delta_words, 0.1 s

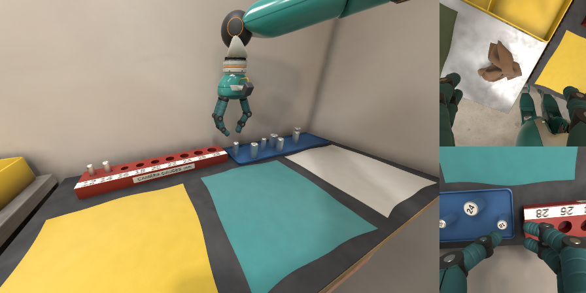R 36 137 419, -1 100 2, -92 0 -40, 26, tips 0 -22 146, 12 21 147, -12 21 147. L -384 -66 -33, 1 100 0, 70 0 72, 126, tips 0 75 145, 12 -74 147, -12 -74 147. Base. Head -46 25. Camera 1076, 0 42 91, 100 0 0

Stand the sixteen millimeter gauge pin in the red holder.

R right 43 up 1 away 17 tipaway 0 open 1t500500500i500500500m500500500 B500500500
